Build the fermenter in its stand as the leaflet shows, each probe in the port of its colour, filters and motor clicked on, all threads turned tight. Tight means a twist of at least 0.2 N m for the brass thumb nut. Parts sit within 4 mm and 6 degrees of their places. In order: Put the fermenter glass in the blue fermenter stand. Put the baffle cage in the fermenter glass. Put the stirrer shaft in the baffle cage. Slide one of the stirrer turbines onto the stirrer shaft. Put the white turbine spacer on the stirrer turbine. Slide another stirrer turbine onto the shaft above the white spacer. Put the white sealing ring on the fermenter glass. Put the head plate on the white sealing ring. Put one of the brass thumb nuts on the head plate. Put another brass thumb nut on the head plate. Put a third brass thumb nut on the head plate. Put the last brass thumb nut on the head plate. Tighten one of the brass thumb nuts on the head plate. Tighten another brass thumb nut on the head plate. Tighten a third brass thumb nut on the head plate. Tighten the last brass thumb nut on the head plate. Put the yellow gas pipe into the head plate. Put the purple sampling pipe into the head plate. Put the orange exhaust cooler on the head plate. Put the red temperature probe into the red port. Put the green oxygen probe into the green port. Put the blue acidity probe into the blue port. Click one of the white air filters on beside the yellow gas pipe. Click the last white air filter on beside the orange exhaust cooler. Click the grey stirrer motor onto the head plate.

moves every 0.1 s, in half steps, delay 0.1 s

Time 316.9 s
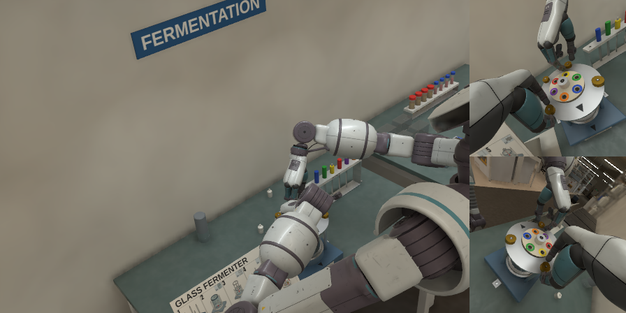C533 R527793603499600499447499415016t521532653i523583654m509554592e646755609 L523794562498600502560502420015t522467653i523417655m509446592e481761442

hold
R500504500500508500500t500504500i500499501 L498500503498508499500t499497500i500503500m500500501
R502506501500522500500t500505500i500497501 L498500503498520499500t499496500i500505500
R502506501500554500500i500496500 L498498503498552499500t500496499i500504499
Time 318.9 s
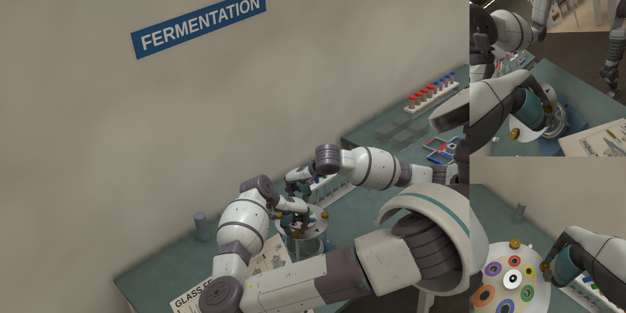C533 R528793604498600501433498574007t516539652i523578654m509556579e655780592 L523794563502600500407502464009t524463653i524422654m509444579e471742449

R495496494501482498500t498501499i500501500m500499501 L498498503500482500500t502499500i500499500e497492488
R497500498501448498500t498501499 L497496500499446502500t501500500
R498502499500422500500t499501500i500500499 L497494500499420502500t501500500
R502502504498414499500t500501500i500501500 L500496497502412501500t500501500i500500499
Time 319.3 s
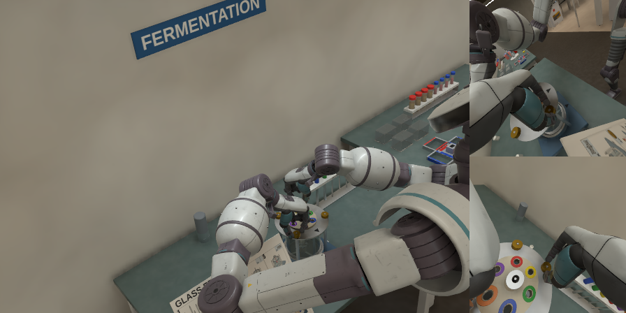C533 R527793603499600502419498559011t515536653i523580655m509555580e660776596 L522793564501600500416501445011t526464653i523420654m509445579e470740442

R502500504497416500500t500499499i500503500 L500498497502416501500t500502500i500499500
R499500504497418500500i500503500 L497500498502418501500
R498502503497418500500 L498502499502420501500m500500501
R498500503497420500500t503497501i500501500m500499505 L500502497502420501500t498501500i500499500m500501507
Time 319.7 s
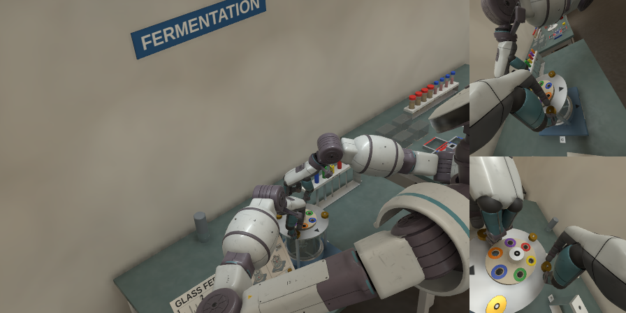C533 R528794603499600501400499504013t515536652i523583655m509555580e664767603 L522793563501600500461501408013t526466653i523419654m509445579e471741433

R499498502496416502500t504498501i500499500m500500507 L500502497502416501500t497501500m500502509
R499498502497412500500t505498501m500500508 L500500497503410502500t497501500i500498500m500501509
R497498500497408500500m500500504 L501502498502406504500t498501500m500500503
R497494500498402499500m500500503 L500506500502400504500m500500503e534570561
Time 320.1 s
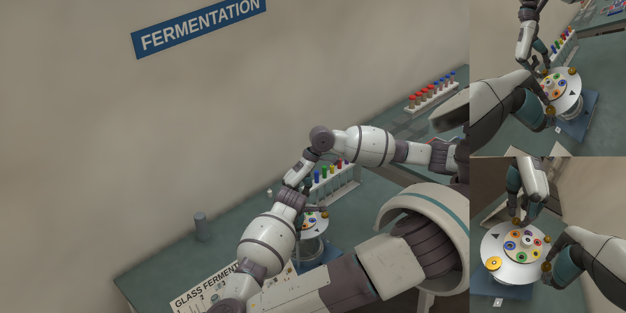C533 R527794603499600500415499447015t519533653i523583655m509554587e655761607 L523793563501600501519501402014t523467653i523417654m509447589e475750434

R497494500498422499500t501503500i500498500m500500505 L502506501500422503500t499496500i500502500m499499504
R499498502498466499500t501504500i500496500 L500502500500466503500i500503500
R502506501498522499500 L498500499500520503500
R504504498500568500500t501503499i500496499 L500500500500566503500t499500500i500503501
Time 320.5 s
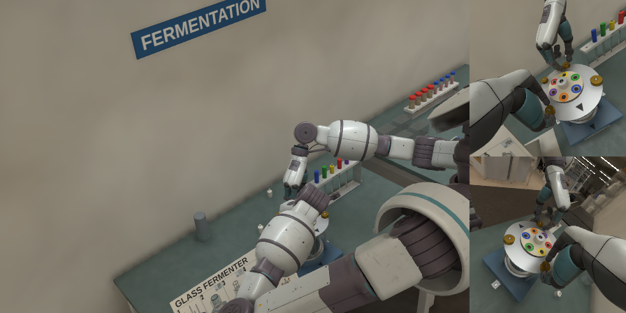C533 R527793604499600499442498418011t521536653i523581655m509554592e648758607 L523794563500600501555501417012t522465654i523419654m508446592e478756440

R504500498500590500500t502520494i503481494m500500497 L499498502499590502500t501489497i501508498m500500499
R503498500500592500500t504535487i506466486m500499496 L499498502500594500500t502474492i503523492m500500496e470430457
R500498500500588500500t507541482i508460481m500500496 L499500502500588497500t504465486i506532486
R500498500502584501500t509540482m500500496 L498498503501582496500t501470489i505528489m500500496
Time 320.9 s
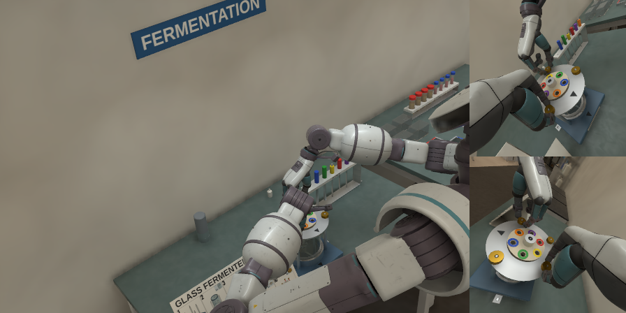C533 R527794603500600499406499465006t518539652i527578654m509554589e661763606 L523794563498600501499501400008t524462653i523421654m508446590e472743432

R501498498502580504500t511537485i504465484m500500496 L500498503501580496500i504529489m500500496
R502498504503578502500t514531489i503472488m500500496 L496498502500580497500i501527489m501500496
R501498506502580501500t518524493i503478492m500500496 L496498505500580497500t497474491i503526491m501500496
R502498507503582500500t518518495i502485495m500500496 L496498505500582497500t495479493i503523492m500500496
